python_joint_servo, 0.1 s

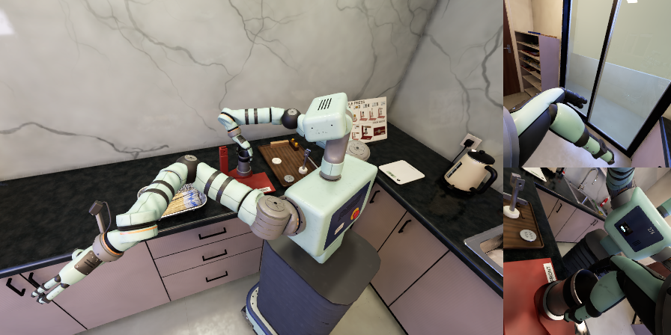R joints 106 21 -92 49 -102 144 -13, 480 -28 219, 0 0 -100, -99 -13 0, 67, tips 13 -1 105, 18 79 105, 3 79 105. L joints 98 33 87 120 -28 -82 29, 243 709 396, 67 47 -57, 58 -82 0, 81, tips 13 10 103, 18 -89 104, 3 -90 105. Torso joints 263. Base. Camera -205 583 918, 55 -53 -64, -67 -74 5
right.servo_j([1.853, 0.361, -1.599, 0.862, -1.787, 2.519, -0.235])
right.gripper.move(0.067)
right.move_thumb(0.013, -0.001, 0.105)
right.move_index(0.018, 0.079, 0.105)
right.move_middle(0.003, 0.079, 0.105)
left.servo_j([1.711, 0.575, 1.513, 2.086, -0.496, -1.424, 0.510])
left.gripper.move(0.081)
left.move_thumb(0.013, 0.010, 0.103)
left.move_index(0.018, -0.089, 0.104)
left.move_middle(0.003, -0.090, 0.105)
torso.move(0.263)
base.move(0.000, 0.000, 0.000)

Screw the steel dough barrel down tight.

right.servo_j([1.851, 0.365, -1.594, 0.868, -1.787, 2.513, -0.228])
right.gripper.move(0.063)
right.move_thumb(0.012, 0.001, 0.105)
right.move_index(0.018, 0.078, 0.105)
right.move_middle(0.003, 0.077, 0.105)
